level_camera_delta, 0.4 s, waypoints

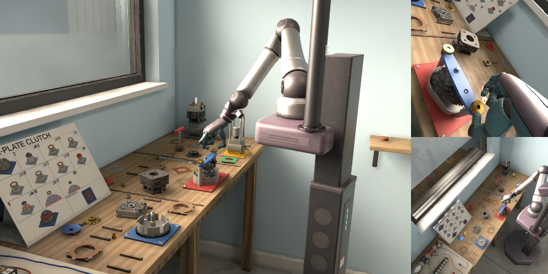R 37 504 1661, 0 100 0, -98 0 -22, 20, tips 17 22 106, 17 72 107, 6 44 74, -10 40 66, -21 39 59. Base. Camera 618, 0 26 97, 100 -1 0

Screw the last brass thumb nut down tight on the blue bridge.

R500502503499385500501t500500500i500501500m500500500r500500499l500500500 B500500500
